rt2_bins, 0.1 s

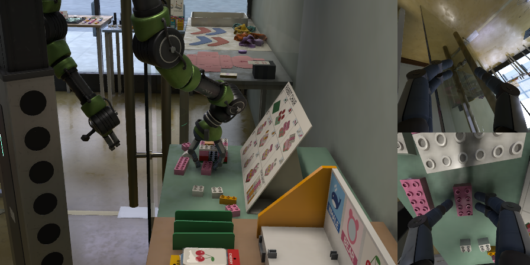R 408 -125 786, 0 0 -100, 73 -68 0, 40, tips 0 -29 146, 12 28 146, -12 28 146. L 243 270 768, 43 46 -78, -19 89 42, 41, tips 0 29 145, 12 -28 147, -12 -28 147. Base. Camera -406 -1196 1436, 54 75 -37, 81 -58 2

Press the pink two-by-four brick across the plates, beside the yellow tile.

0 128 128 128 128 128 128 174 128 128 128 128 128 128 128 128 128 128 128 128 128 128 128 172 128 128 128 128 128 128 128 128 128 128 128 128
